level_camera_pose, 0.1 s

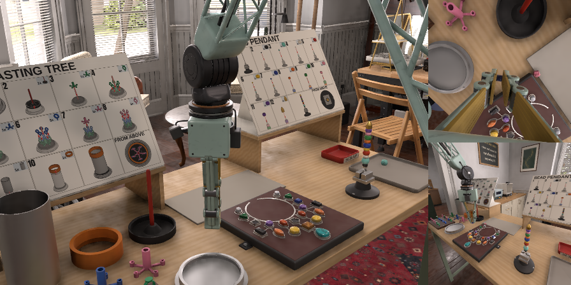R -12 497 887, 0 100 0, 10 0 100, 12. Base. Camera 559, -1 34 94, 100 2 0
R497624472500600500510500600012 B500500500

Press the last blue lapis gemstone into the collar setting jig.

R505620475501600500533500595007
